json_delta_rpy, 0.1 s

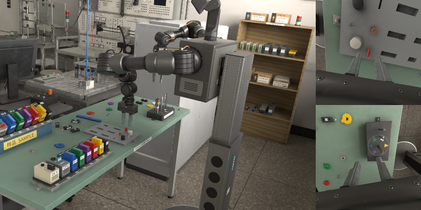R 504 -321 242, 0 0 -100, -97 -24 0, 39. L 450 95 66, 0 0 -100, 100 5 0, 32. Base. Camera -517 1531 761, 45 -84 -31, -86 -50 9

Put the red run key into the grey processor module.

{"left": {"position": {"x": 0.0, "y": 0.3, "z": -9.3}, "grip": 0.18}}
